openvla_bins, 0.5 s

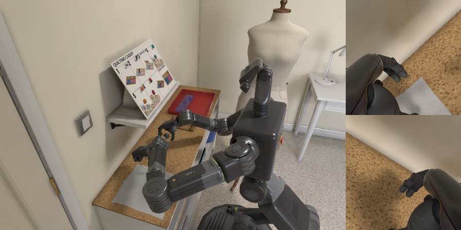R -41 135 1423, -10 79 60, -87 -36 34, 65, tips 15 7 124, 24 87 126, 7 86 126, -10 41 66, -22 39 59. L -163 252 1251, -9 79 60, 87 36 -34, 65, tips 15 -7 125, 24 -86 125, 6 -87 125, -10 -41 66, -21 -39 60. Base. Camera 961, -3 -84 -55

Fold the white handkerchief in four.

128 128 128 128 128 128 172 128 128 128 128 128 128 128 128 128 128 128 128 128 128 128 128 128 128 128 128 128 172 128 128 128 128 128 128 128 128 128 128 128 128 128 128 128 80 210 155
